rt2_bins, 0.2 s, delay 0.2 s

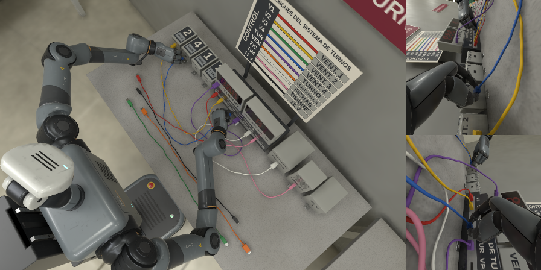R 644 40 867, 71 -1 -71, 27 93 26, 1, tips 15 35 123, 25 60 125, 6 45 63, -14 43 56. L 649 421 868, 70 -1 -72, -25 93 -26, 1, tips 15 -36 123, 25 -60 124, 6 -45 63, -14 -43 56. Base. Camera 289 -247 1982, 18 24 -95, 80 -60 0

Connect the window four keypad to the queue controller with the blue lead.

0 131 129 128 128 128 128 255 128 128 128 128 128 128 128 128 128 128 128 128 130 128 128 128 128 128 255 128 128 128 128 128 128 128 128 128 128 128 128 128 128 128
